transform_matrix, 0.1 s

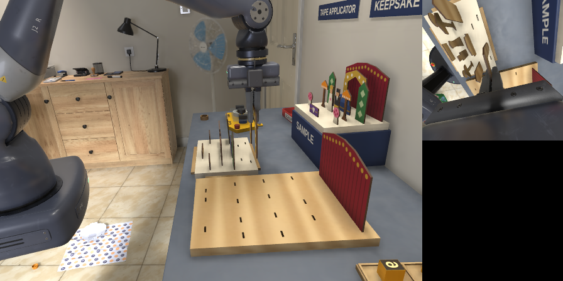R 580 -6 132, 0 -2 -100, 96 -28 0, 2. Base. Camera 312 -594 336, 25 89 -37, 95 -29 -7
matrix: 0.283 0.959 -0.005 0.580 0.959 -0.284 -0.020 -0.006 -0.021 0.001 -1.000 0.132; gripper: 0.002
base: 0.000 0.000 0.000

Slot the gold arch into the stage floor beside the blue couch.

matrix: 0.283 0.959 -0.005 0.571 0.959 -0.283 -0.015 0.038 -0.016 0.000 -1.000 0.125; gripper: 0.000
